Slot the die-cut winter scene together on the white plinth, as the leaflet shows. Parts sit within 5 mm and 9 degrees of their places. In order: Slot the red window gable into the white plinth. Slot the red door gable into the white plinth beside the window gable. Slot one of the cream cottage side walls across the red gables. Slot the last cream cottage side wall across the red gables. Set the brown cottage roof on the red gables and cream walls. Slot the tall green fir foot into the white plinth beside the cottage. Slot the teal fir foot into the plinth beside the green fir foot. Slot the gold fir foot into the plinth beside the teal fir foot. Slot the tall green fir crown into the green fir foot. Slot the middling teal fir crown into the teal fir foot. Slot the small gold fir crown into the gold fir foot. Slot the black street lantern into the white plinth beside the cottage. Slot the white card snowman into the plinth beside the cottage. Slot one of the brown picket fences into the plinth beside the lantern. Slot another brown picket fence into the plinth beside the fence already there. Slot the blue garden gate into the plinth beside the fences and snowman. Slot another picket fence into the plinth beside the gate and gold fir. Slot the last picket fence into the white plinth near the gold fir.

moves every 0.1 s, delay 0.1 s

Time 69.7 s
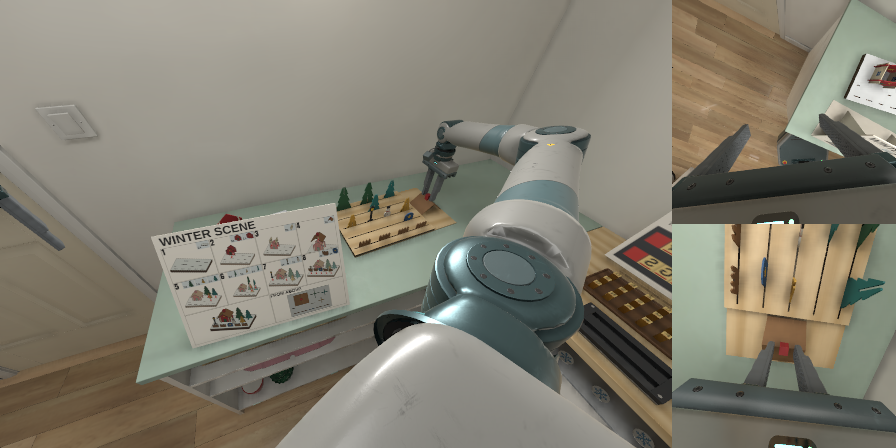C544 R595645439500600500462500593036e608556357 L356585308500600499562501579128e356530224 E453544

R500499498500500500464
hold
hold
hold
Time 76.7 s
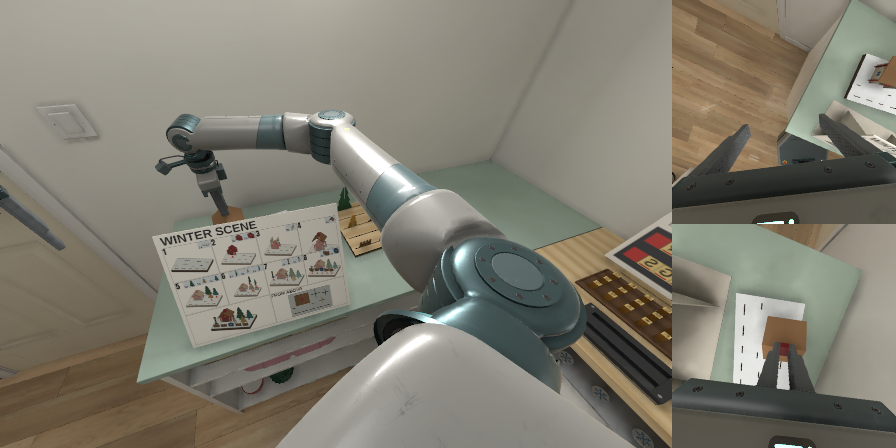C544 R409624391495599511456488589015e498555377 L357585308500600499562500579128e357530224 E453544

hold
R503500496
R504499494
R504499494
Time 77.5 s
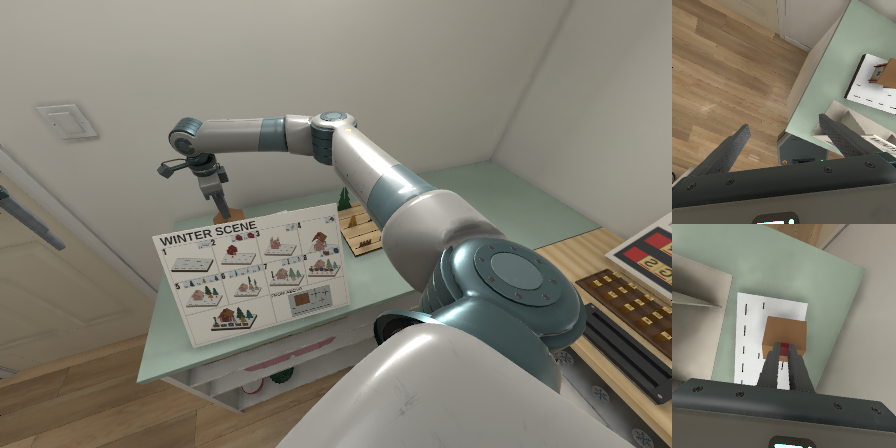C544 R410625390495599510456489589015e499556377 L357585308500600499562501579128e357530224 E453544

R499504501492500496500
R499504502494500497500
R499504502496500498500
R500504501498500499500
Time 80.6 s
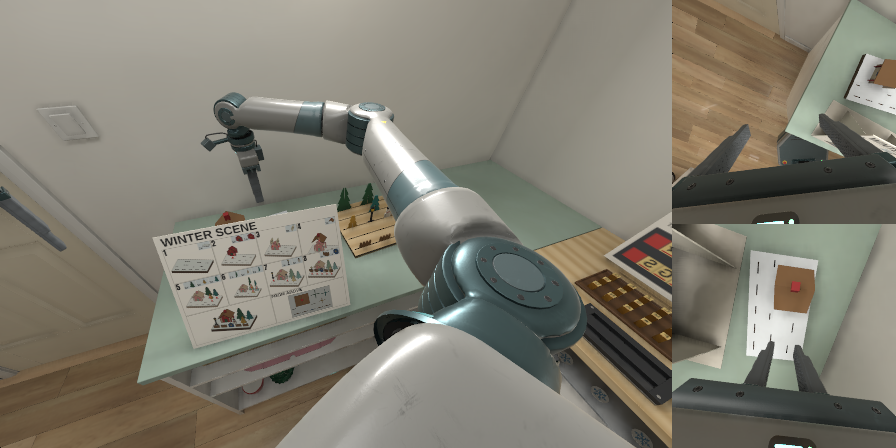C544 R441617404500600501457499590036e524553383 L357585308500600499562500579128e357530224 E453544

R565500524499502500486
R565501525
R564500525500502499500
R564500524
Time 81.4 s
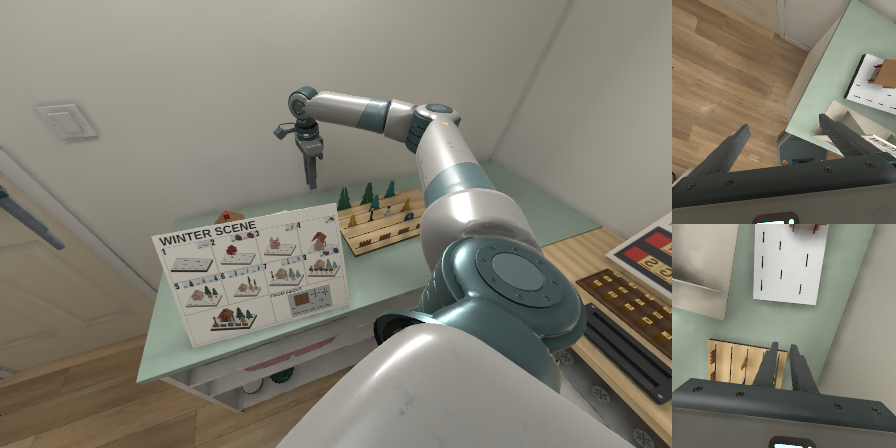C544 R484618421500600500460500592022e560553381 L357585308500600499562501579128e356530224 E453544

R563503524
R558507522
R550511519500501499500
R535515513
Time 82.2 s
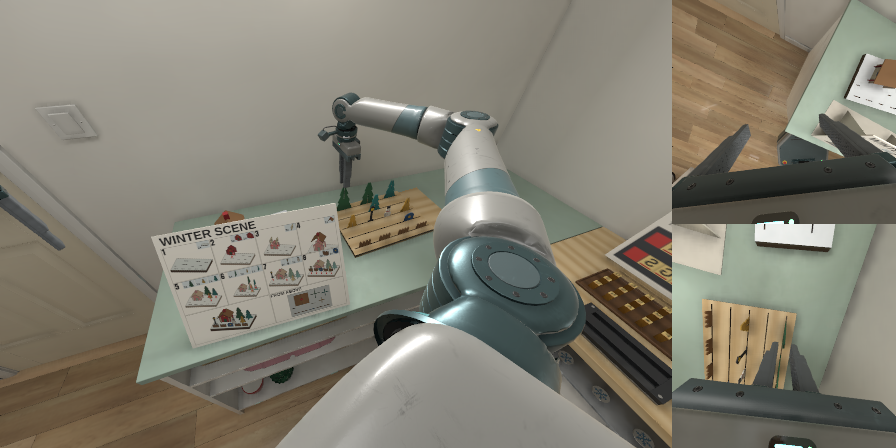C544 R508625431500600500462501592022e574556377 L357585308500600499562501579128e356530224 E453544

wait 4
R499498498
hold
hold
R499498498
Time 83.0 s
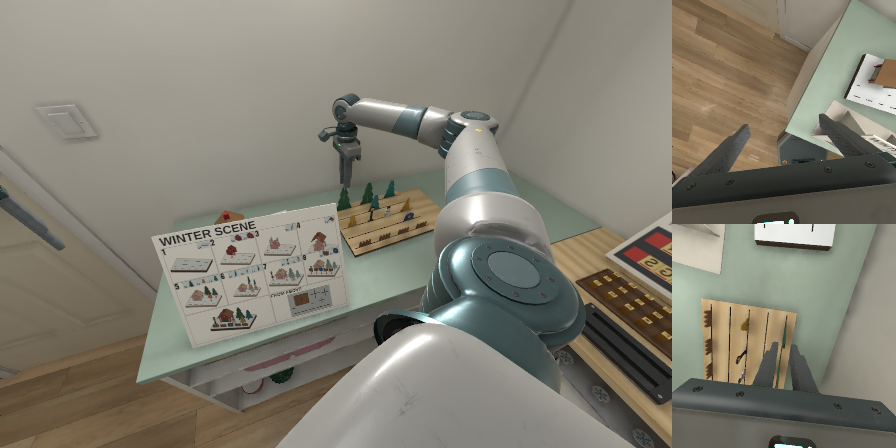C544 R508625431500600500462500592022e574556377 L357585308500600499562501579128e356530224 E453544

hold
hold
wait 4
R501506499
R501514499
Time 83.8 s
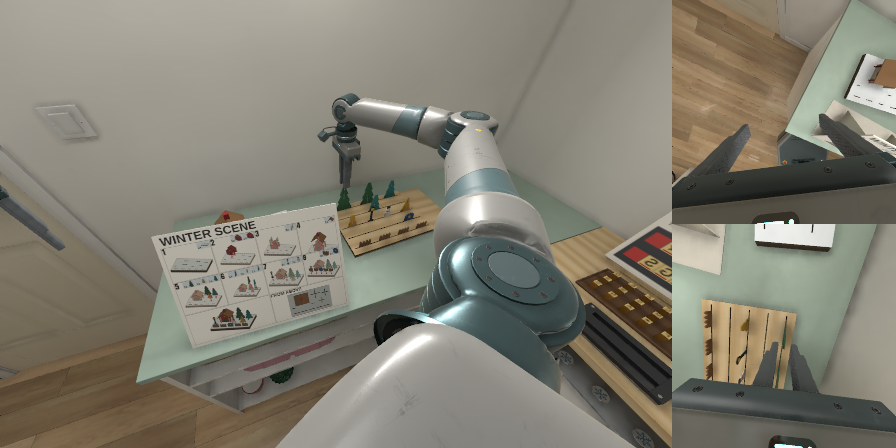C544 R508625431500600500462500592022e574556377 L357585308500600499562501579128e356530224 E453544

R501522499500501500500
R501525499
R500521499
R500514498
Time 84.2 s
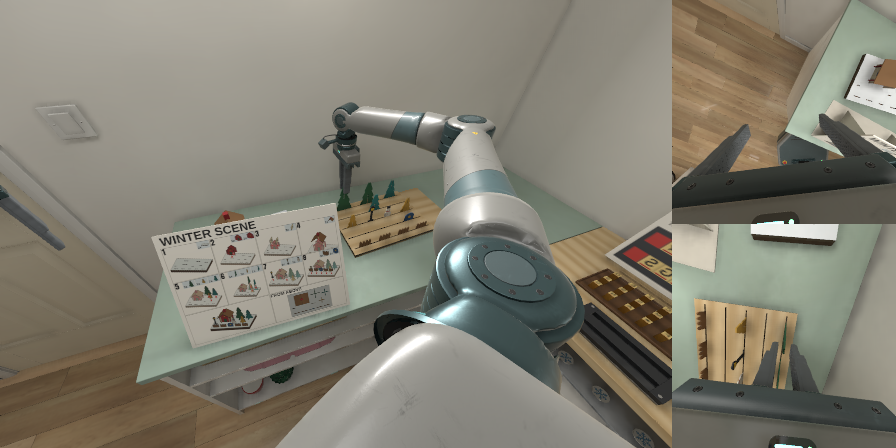C544 R508633431500600499463501593022e574558377 L357585308500600499562501579128e356530224 E453544

R500506498
hold
hold
R500499499501500501478
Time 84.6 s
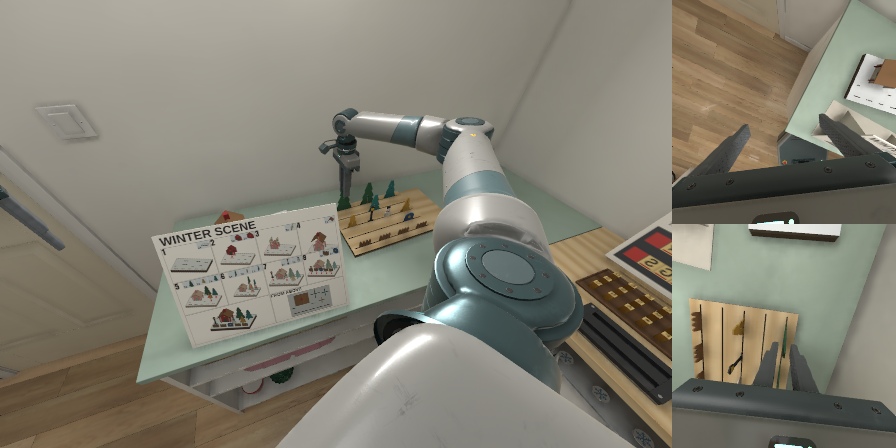C544 R508635431500600500463500593022e574559377 L357585308500600499562501579128e356530224 E453544

hold
hold
R500498499500500500500
hold
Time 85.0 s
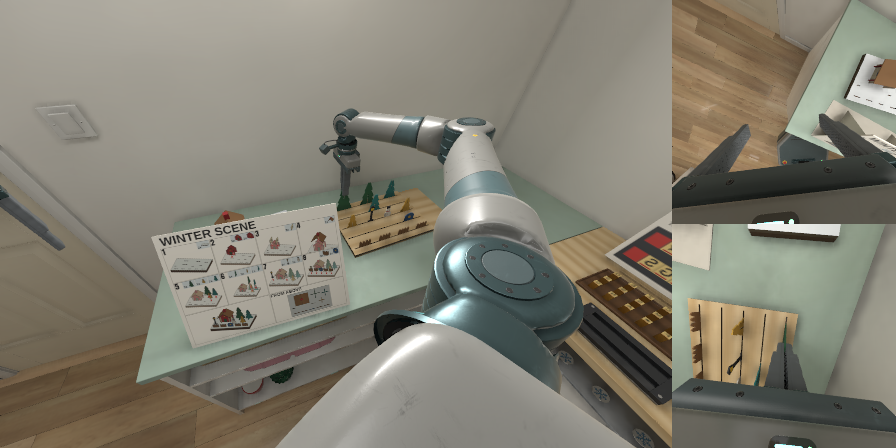C544 R508635431500600500463500593002e575559377 L357585308500600499562501579128e356530224 E453544

hold
R500496498
R500488498e498493501
R497480497
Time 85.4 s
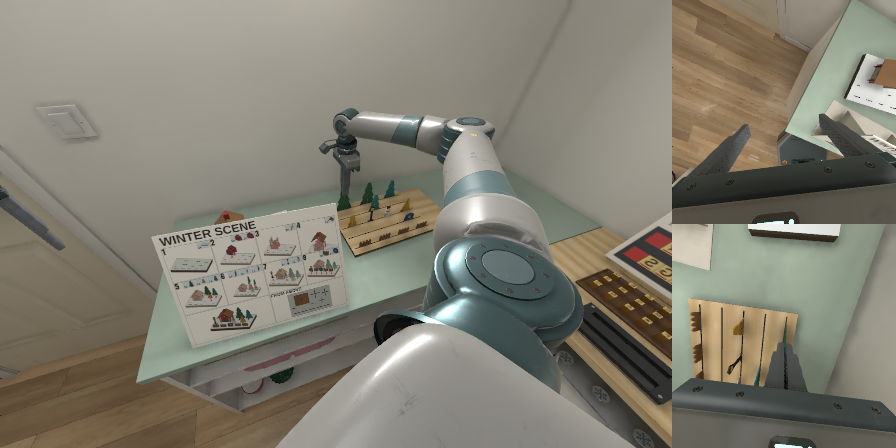C544 R508634431500600500463500593002e575558377 L357585308500600499562501579128e356530224 E453544

R486474494500499500500
R472473490
R456477485500498499500
R446482482
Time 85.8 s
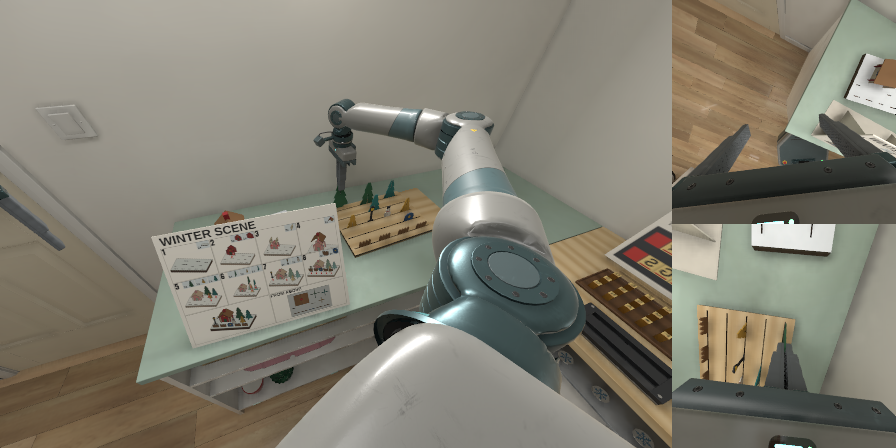C544 R501626429500600500462500592002e570556378 L356585308500600499562501579128e356530224 E453544

R439487479500498500500
R437491478
R436493478500498501500
R436494478e446497509
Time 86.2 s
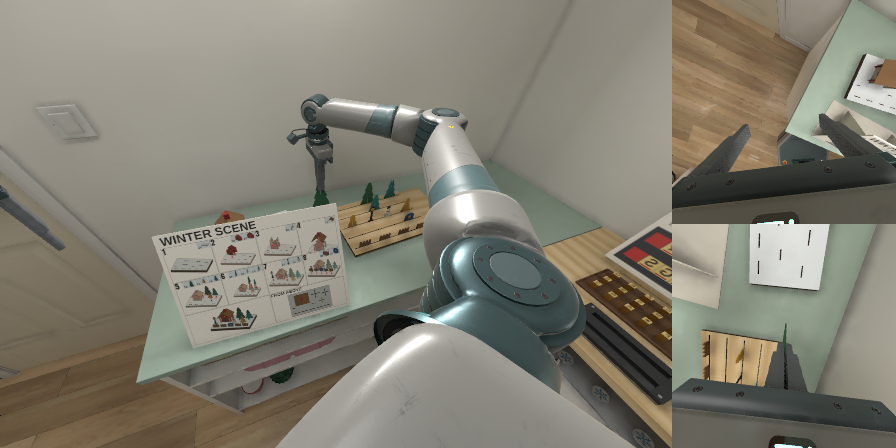C544 R480623422500600500460500592002e556556382 L357585308500600499562501579128e356530224 E453544

R436495478500498500500
R436495478
R435495477501498500500
R435496478
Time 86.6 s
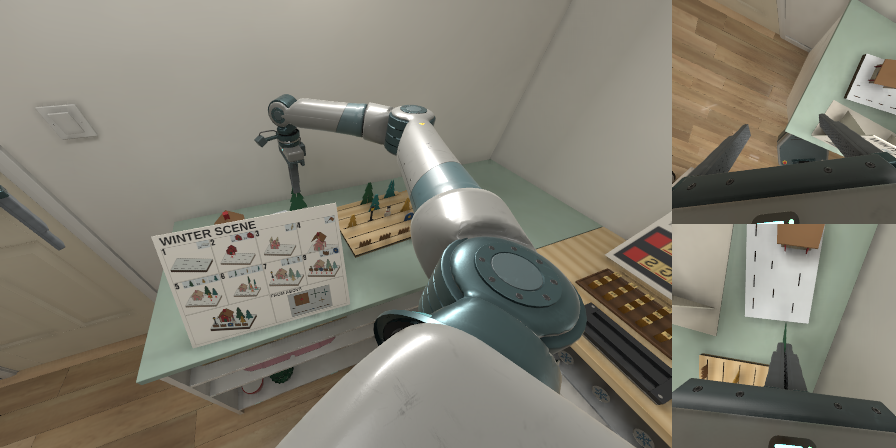C544 R459622416500600500458500591002e538554384 L357585308500600499562501579128e357530224 E453544

R436498478501498501500
R438501478500498501500e439501494
R444506480e444503492
R452511483e451505491
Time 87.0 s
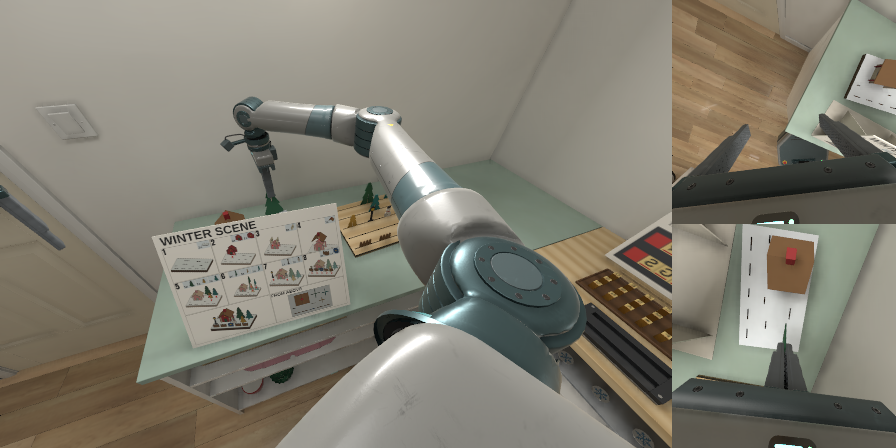C544 R438623409500600500456500590002e520555382 L357585308500600499562501579128e357530224 E453544

R468516488
R483518493501499501500
R494513497
hold
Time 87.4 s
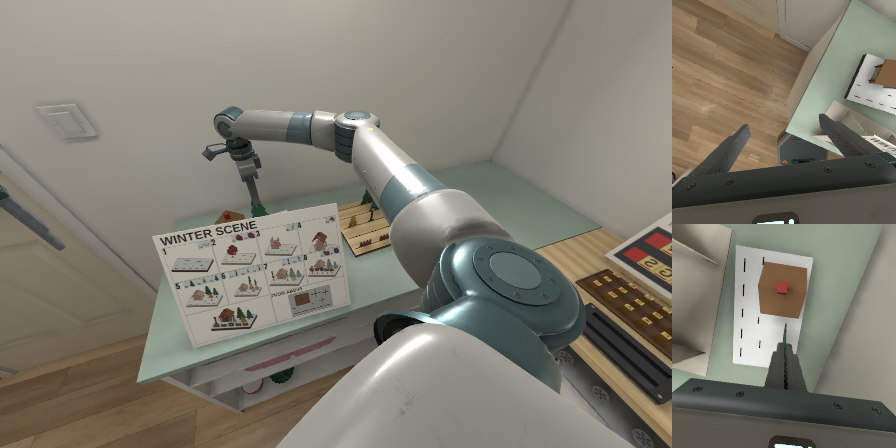C544 R430628406500600500455500590002e512557381 L357585308500600499562501579128e357530224 E453544

R500501499500500500500
hold
hold
hold
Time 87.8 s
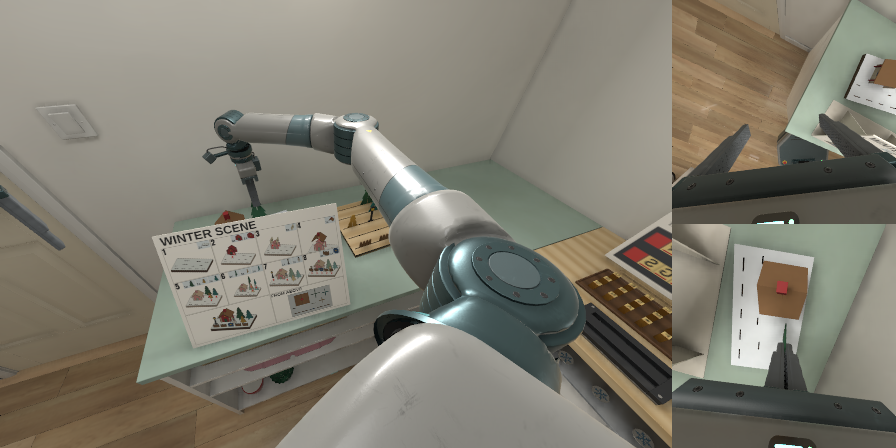C544 R430629407500600500455500590002e512558381 L357585308500600499562501579128e357530224 E453544

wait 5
R501500499
R501502499
R501504498
R501505498
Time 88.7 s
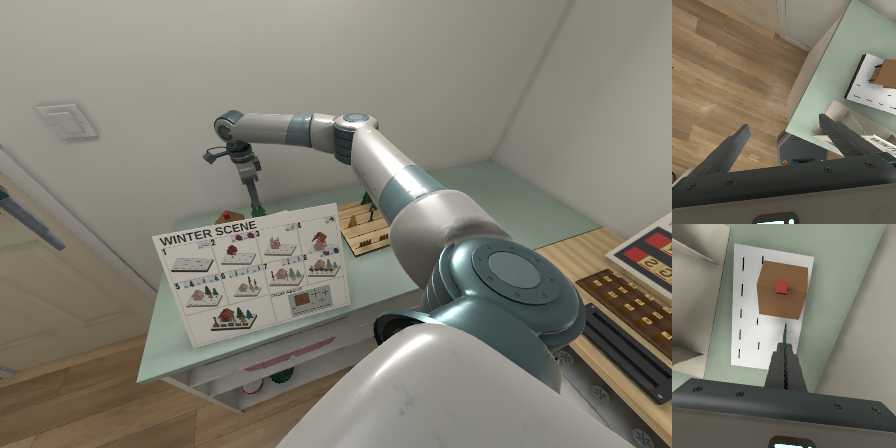C544 R430629407500600500455500590002e512558381 L357585308500600499562501579128e357530224 E453544

R501506498
R501506499
R501506499
hold
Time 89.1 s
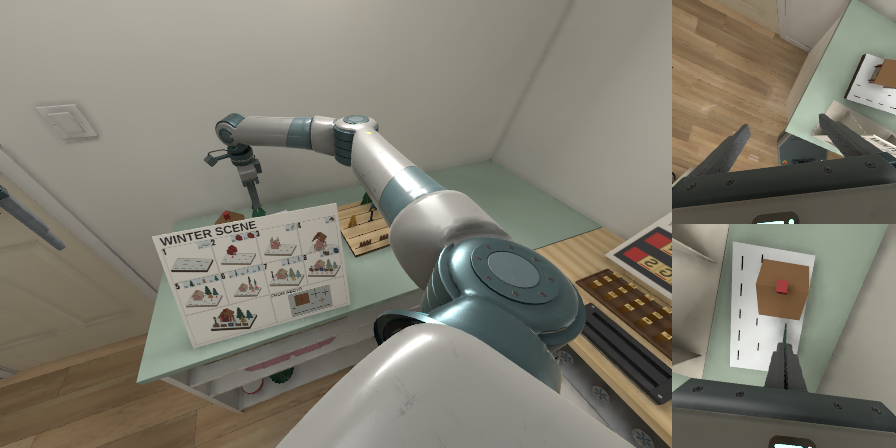C544 R430631406500600500455500590002e512559381 L357585308500600499562501579128e357530224 E453544

hold
hold
R500499499
hold
hold
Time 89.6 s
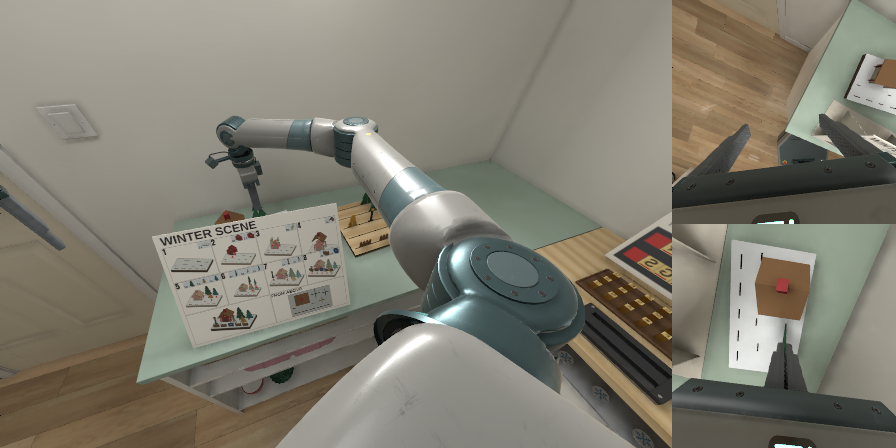C544 R430632406500600500455500590002e512560381 L357585308500600499562501579128e357530224 E453544

R500499499500500500520
R501498499
hold
hold
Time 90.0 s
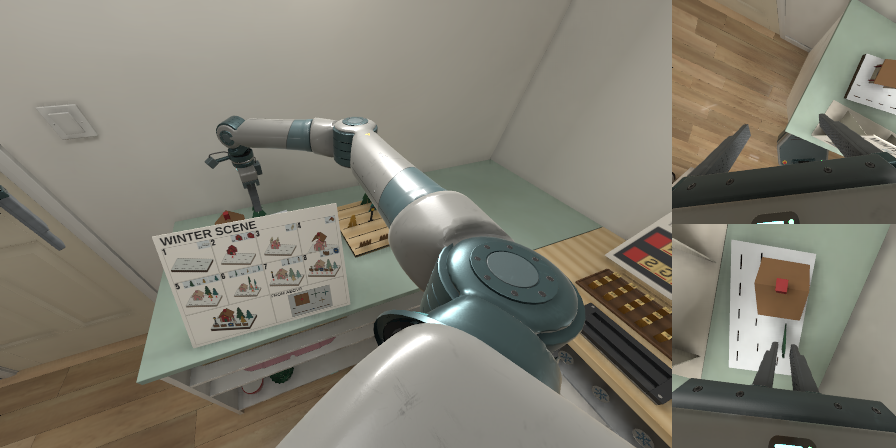C544 R430632407500600500455500590022e512560381 L357585308500600499562501579128e357530224 E453544

R500497498
R500495498
R500486498
R501475499
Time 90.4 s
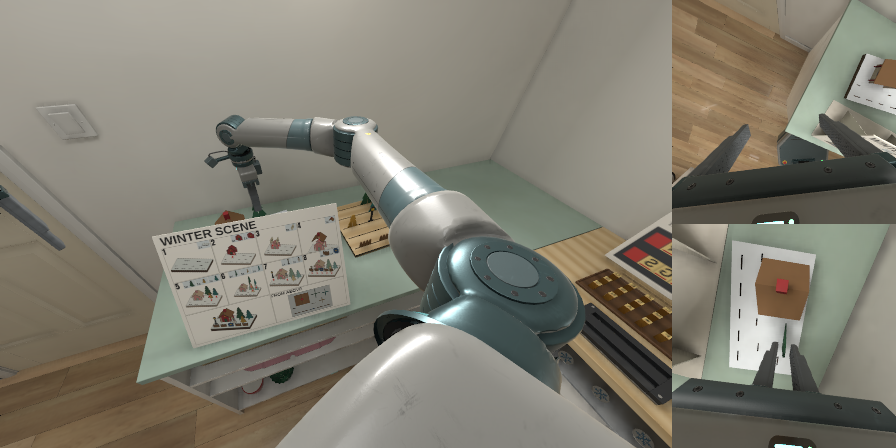C544 R430631406500600500455500590022e512559381 L357585308500600499562501579128e357530224 E453544

R502465499
R505461500
R517468504e511484503 Le501501503
R532479510e525489505
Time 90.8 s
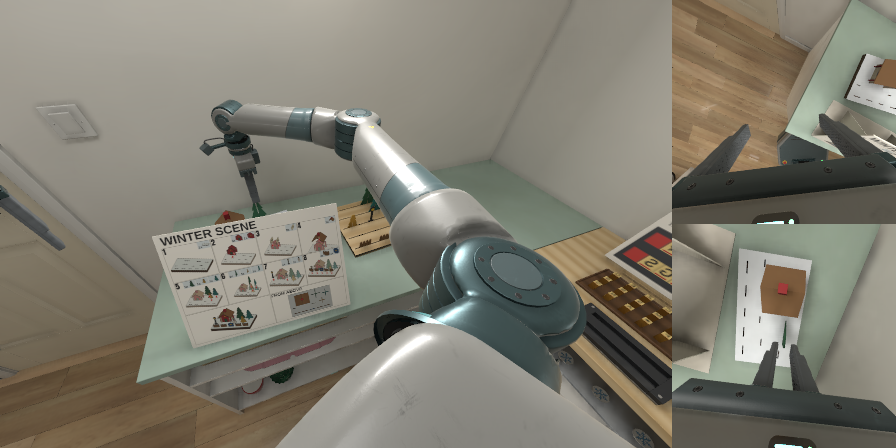C544 R432620407500600500455500590022e514554381 L357585308500600499562500579128e357530224 E453544

R549489517500501500500e540494507
R560495520
R565498522
R567500522500501500500
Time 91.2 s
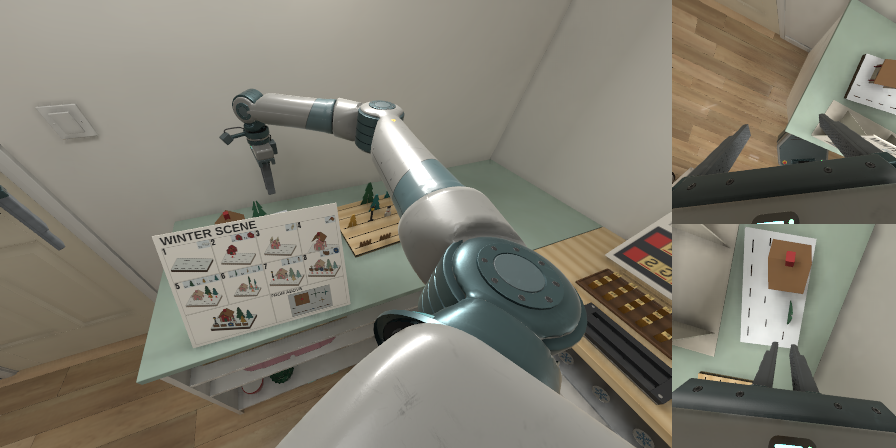C544 R449617413499600500456499590022e530552383 L357584308500600499562501579128e357530224 E453544

R567501522
R567501522500501499500
R567501522500502499500e548501495
R567502522e545500495
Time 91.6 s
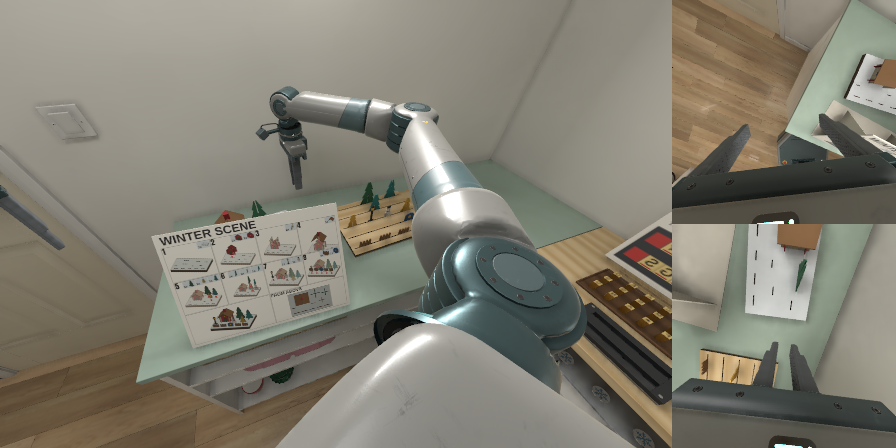C544 R471618421500600500457500590022e548553383 L357584308500600499562501579128e357530224 E453544

R567502522e545500493
R567502522500501500500e543501491
R567503521e541501490
R567503522500501500500
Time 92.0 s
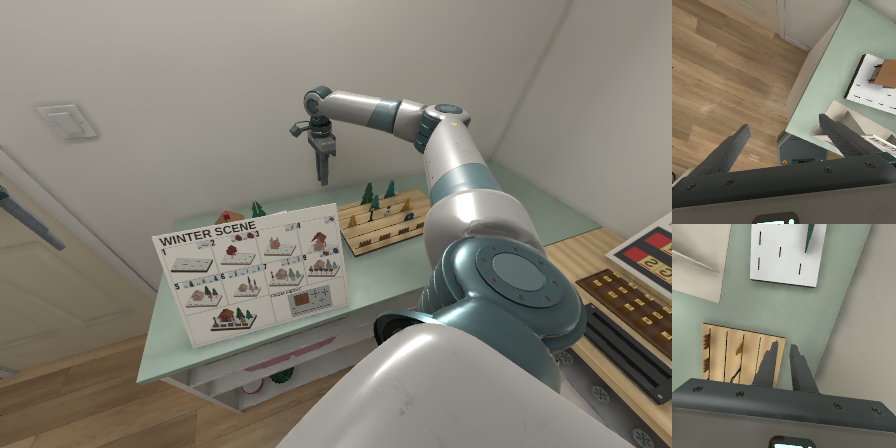C544 R493619429500600500459500591022e564553380 L357585308500600499562501579128e356530224 E453544

R567503522
R567503522500502499500
R567504521
R567504522
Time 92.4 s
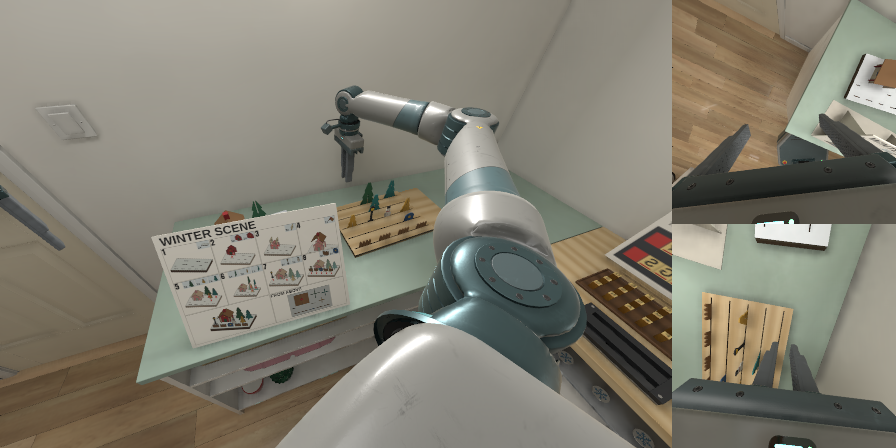C544 R515621436500600500460500592022e576554376 L357585308500600499562501579128e356530224 E453544

R567505522500501500500
R567506522
R567507522501501500500
R565508521
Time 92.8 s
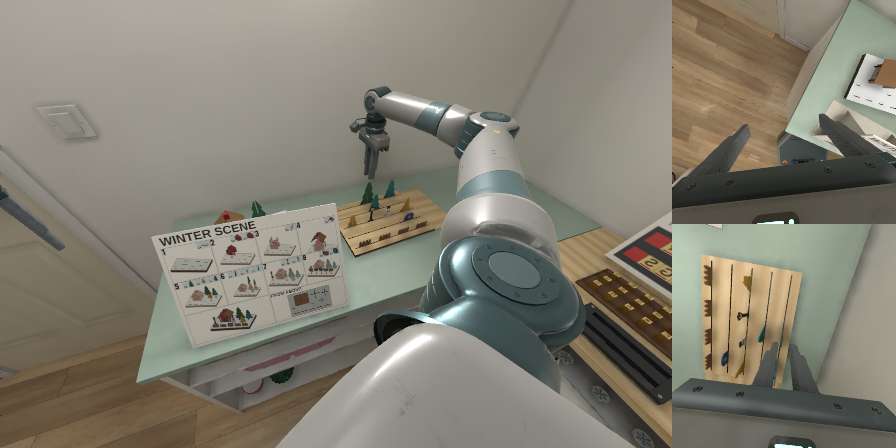C544 R538623444499600499461500592022e584555373 L357585308500600499562501579128e356530224 E453544

R561510520501501499500
R554513517
R539515512
R524516507501501500500
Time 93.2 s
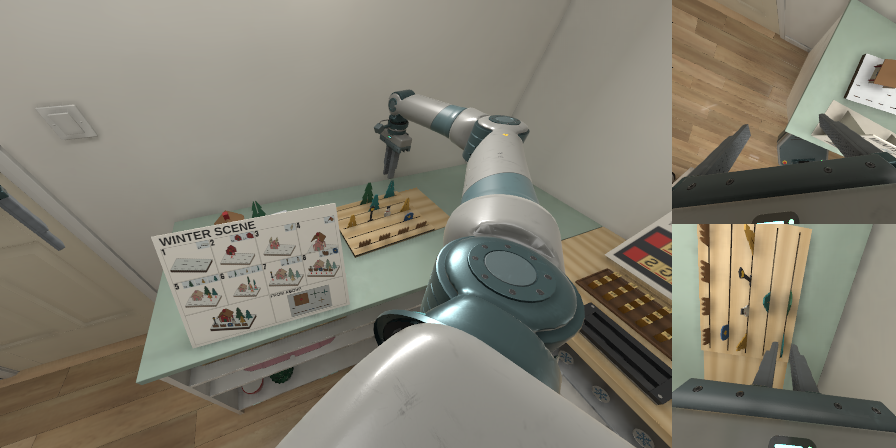C544 R556628450500600499462500592022e587556371 L356585308500600499562501579128e356530224 E453544

R511511503
hold
hold
hold
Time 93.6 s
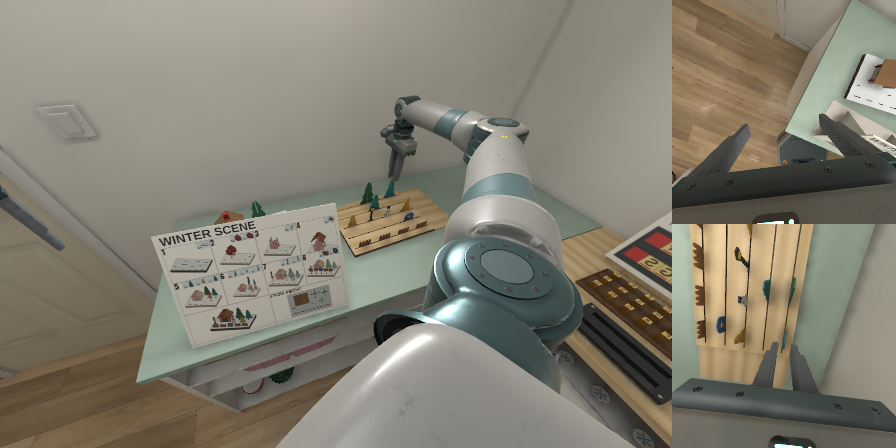C544 R559631452500600500462500593022e588557371 L356585308500600499562501579128e356530224 E453544

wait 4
R501506499e495499504
R501514499
R501522499
R500525499
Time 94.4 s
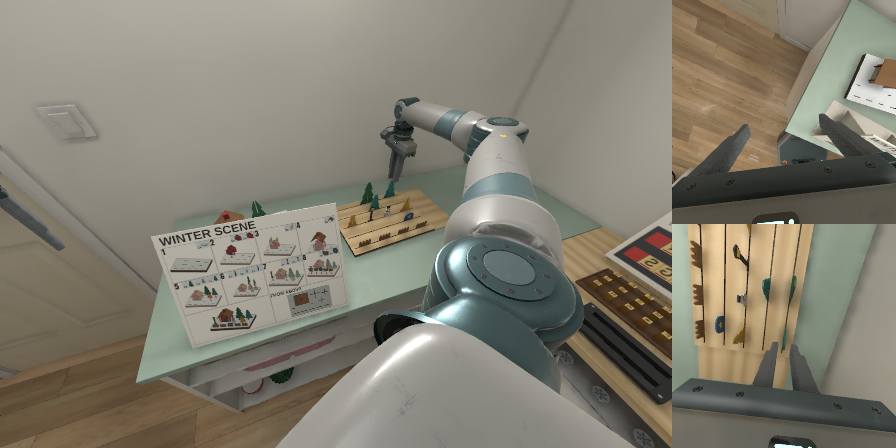C544 R559634452500600500462500593022e587557371 L356584308500600499562501579128e356530224 E453544

R500521499
R500513499
R500505499500500500500
hold
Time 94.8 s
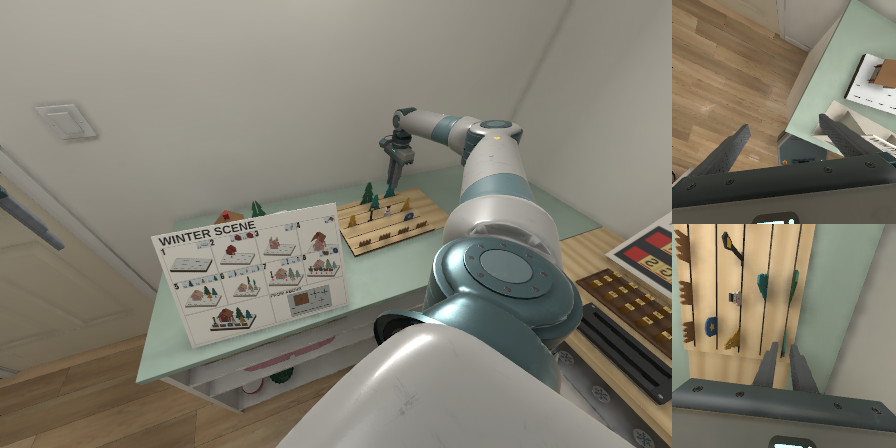C544 R559641452500600500462500593022e586559371 L356584308500600499562501579128e356530224 E453544

hold
R500499498500500500478
hold
hold
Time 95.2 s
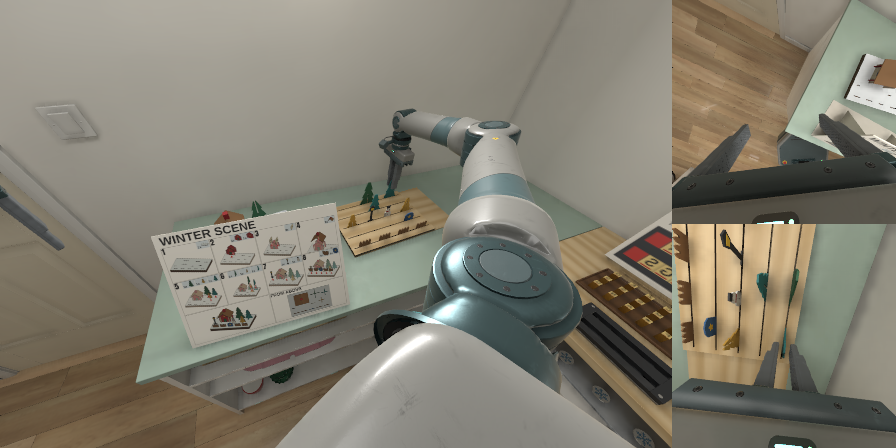C544 R559641452500600500462500593003e586559372 L356584308500600499562501579128e356530224 E453544

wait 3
R500496498
R500486498
R500473499
R499456498
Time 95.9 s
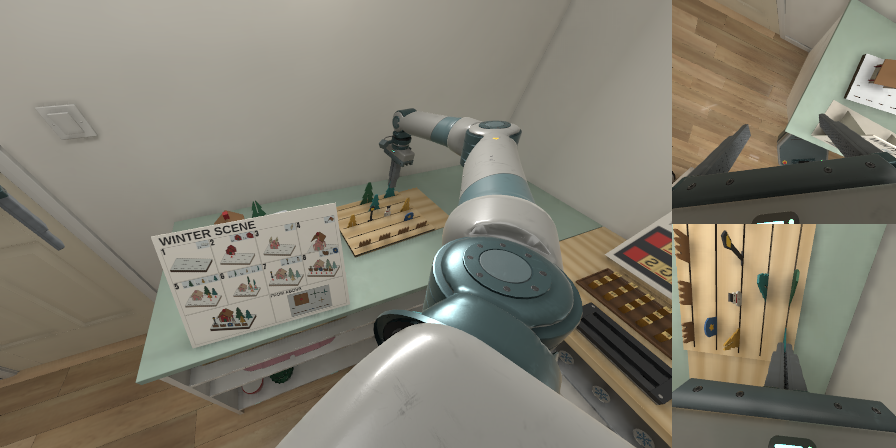C544 R559639452500600500462500593002e586558371 L356584308500600499562501579128e356530224 E453544

R496443497
R487436494
R476437490500499499500
R462447485
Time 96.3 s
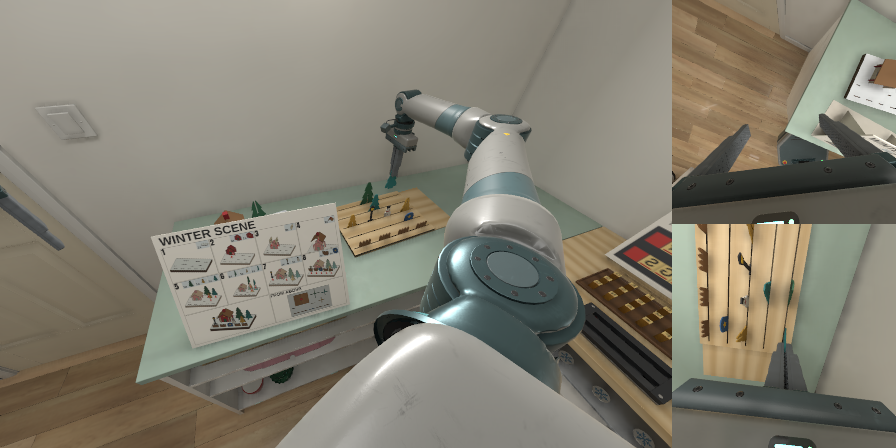C544 R556621451499600500462500593002e587554371 L356584308500600499562501579128e356530224 E453544

R451459480e486488506
R441474477499499500500
R436486476
R435497475499498500500
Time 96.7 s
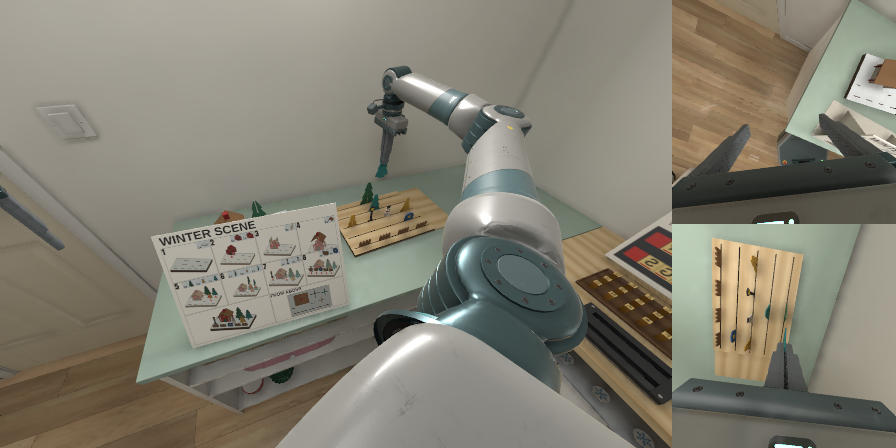C544 R540609445500600500461500592002e583551373 L356585308500600499562501579128e356530224 E453544

R433504475
R434509474
R433512474500499501500
R434513475e466502512
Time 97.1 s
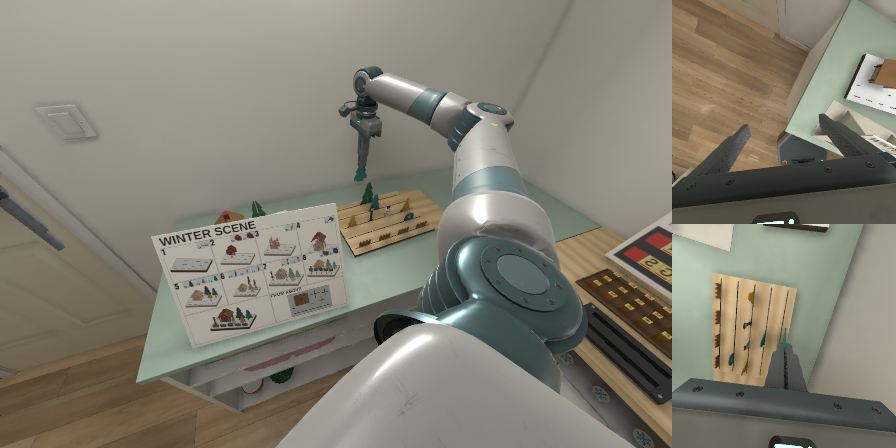C544 R518611438501600500460500592002e575552377 L357585308500600499562501579128e356530224 E453544

R434513475500499501500
R434513475500498501500
R434514475
R434514475
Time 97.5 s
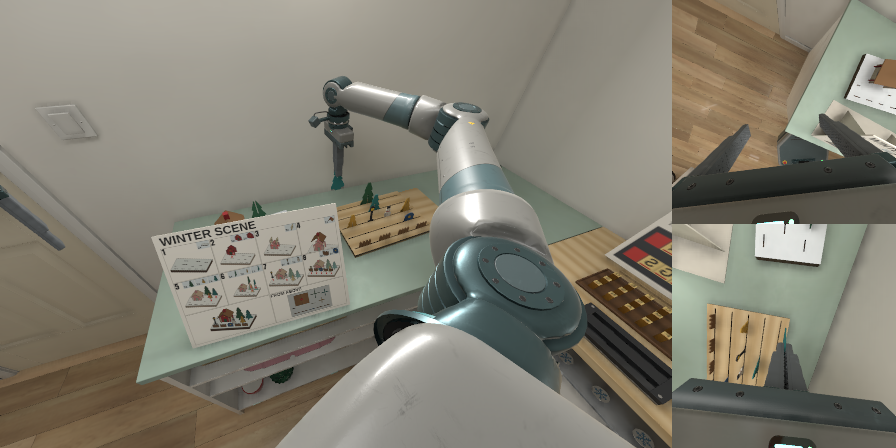C544 R496615430500600500458500591002e564553380 L357585308500600499562501579128e356530224 E453544

R434513475
R435514475500499500500e449505508
R435514475e447504506
R435515475500498500500
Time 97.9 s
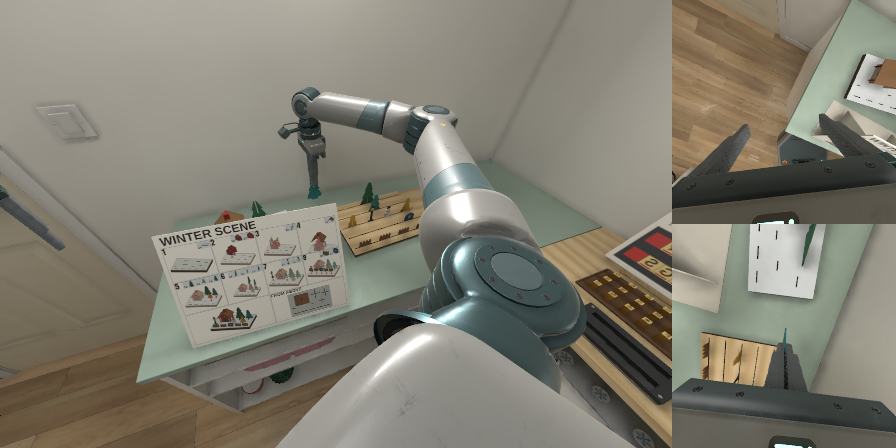C544 R475621422501600500457500590002e548555383 L357585308500600499562501579128e356530224 E453544

R436516476
R441520477
R449524480501499501500
R465525486
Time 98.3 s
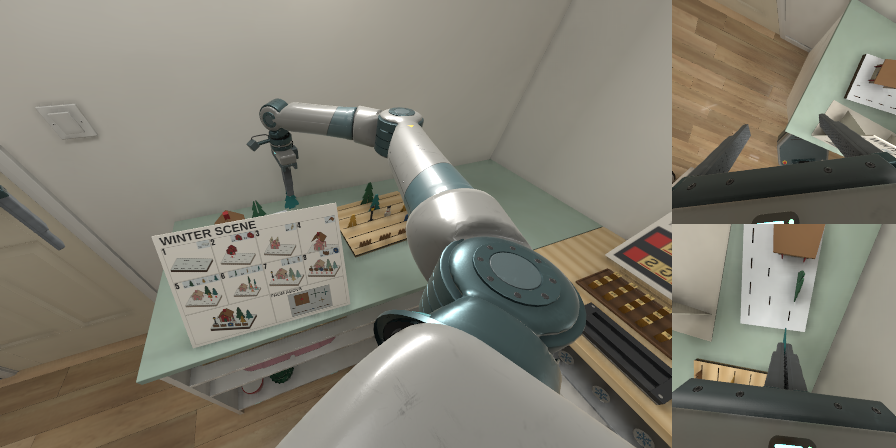C544 R454627415501600499456501590002e531558384 L357584308500600499562501579128e357530224 E453544

R480523491
R492516496
hold
hold
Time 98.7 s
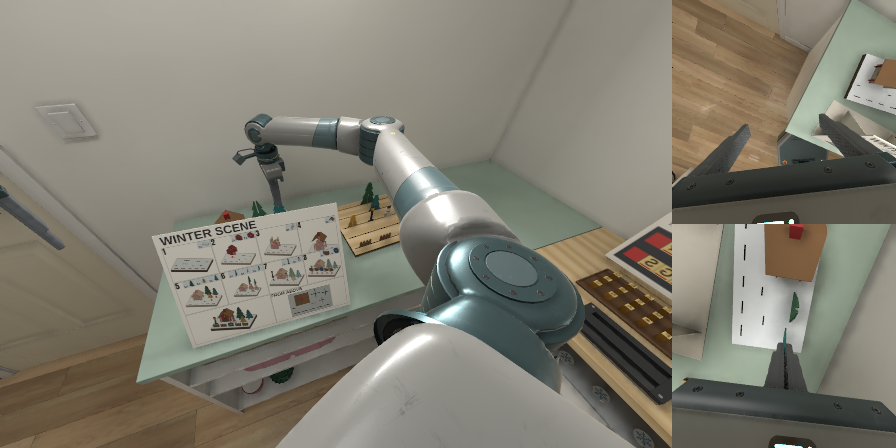C544 R447634413500600500455500590002e527561383 L357584308500600499562501579128e357530224 E453544

hold
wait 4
R501499498
R501501498
R501504498
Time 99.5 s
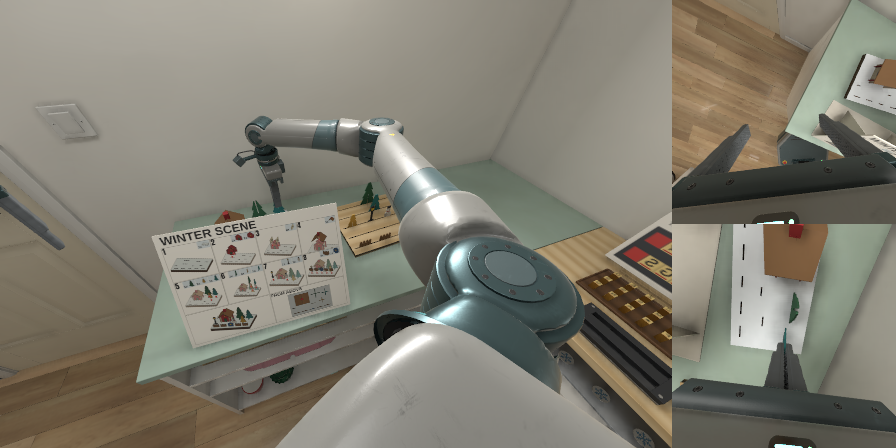C544 R447635413500600500455500590002e527561383 L357584308500600499562501579128e357530224 E453544

R501506499
R500506499
R500506499
R500505499
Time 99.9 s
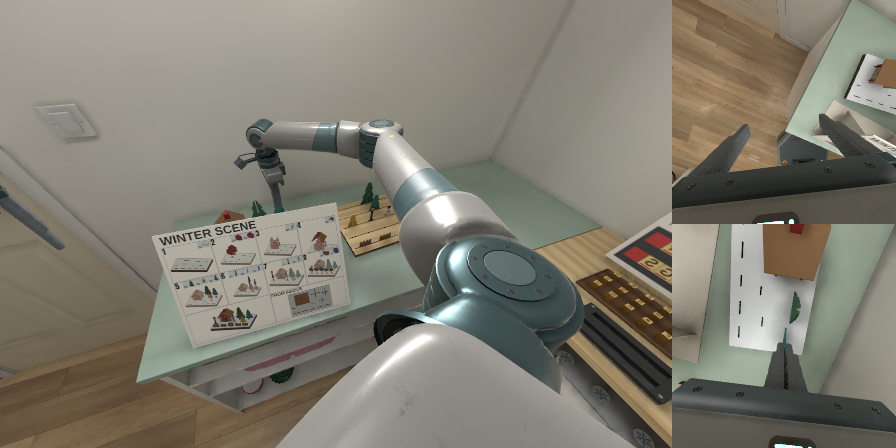C544 R447637413500600500456500590002e527562383 L357584308500600499562501579128e357530224 E453544

R500504499
R501502498
Re495498500
hold
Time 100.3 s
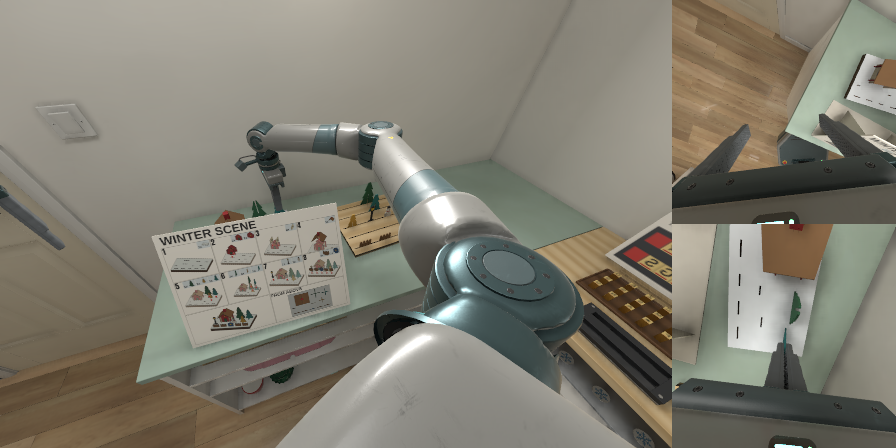C544 R447638413500600500456500590002e527563383 L357584308500600499562501579128e357530224 E453544

hold
R500500499
R500499499500500500520
hold
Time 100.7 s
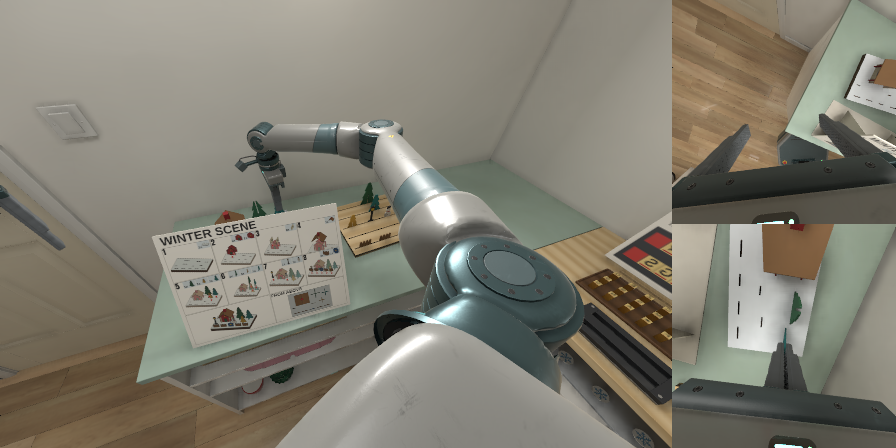C544 R447638413500600500455500590010e527562383 L357585308500600499562501579128e357530224 E453544

R500498499
hold
hold
R500497499
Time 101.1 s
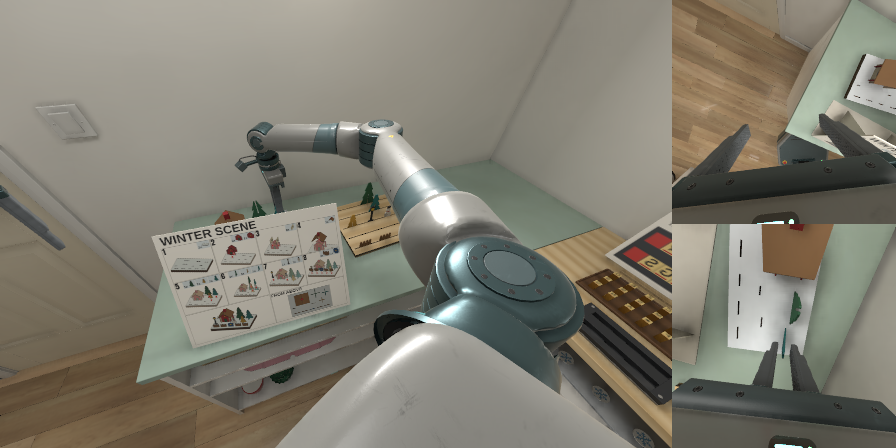C544 R447638413500600500455500590022e527562383 L357585308500600499562501579128e357530224 E453544

R500495499
R500485499
R501475498
R502463499
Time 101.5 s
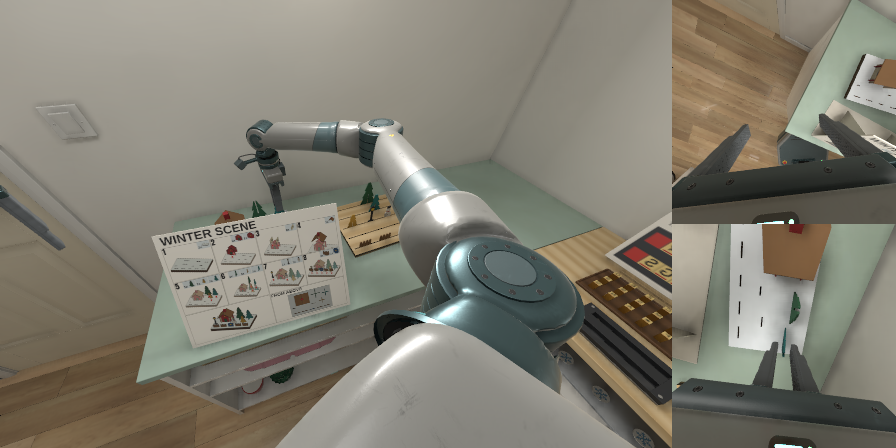C544 R447635413500600500455499590022e527561383 L357585308500600499562501579128e357530224 E453544

R506459499
R519462501
R535472503
R552482505499501499500
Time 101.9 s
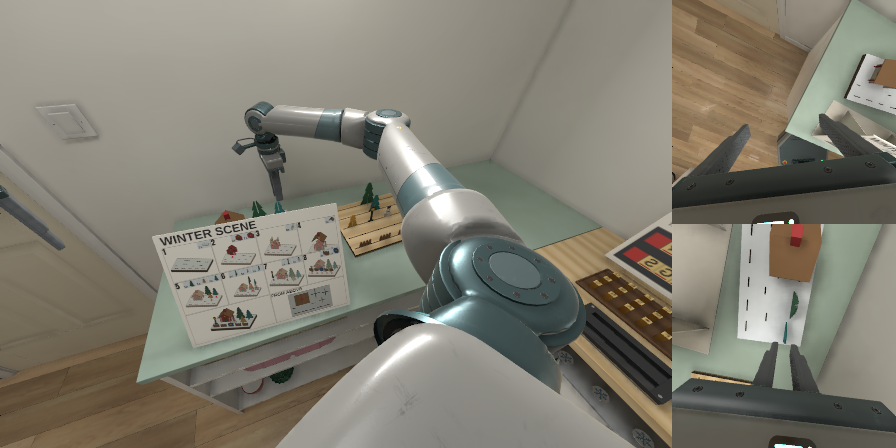C544 R452623413500600501456499590022e533556384 L357585308500600499562500579128e357530224 E453544

R563490507e553494499
R569495507499501500500
R571498508500501500500
R570500507500502500500
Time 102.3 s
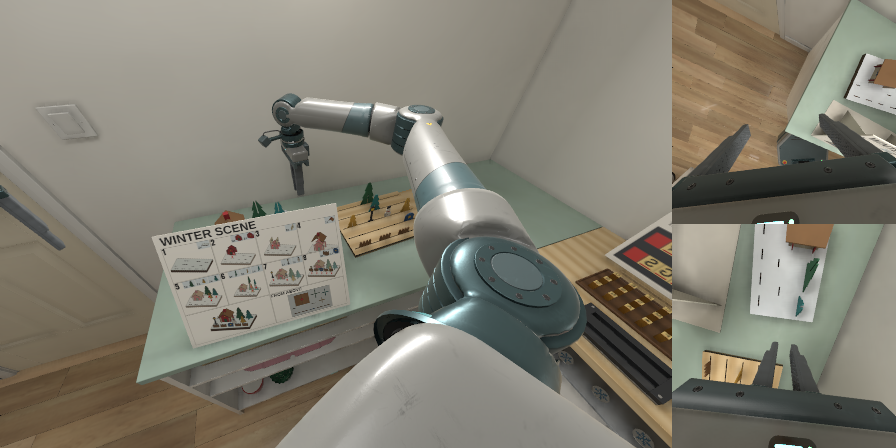C544 R473621416499600500457500590022e552554383 L357585308500600499562501579128e356530224 E453544

R570502508
R570503508
R571504508500501499500
R571504507
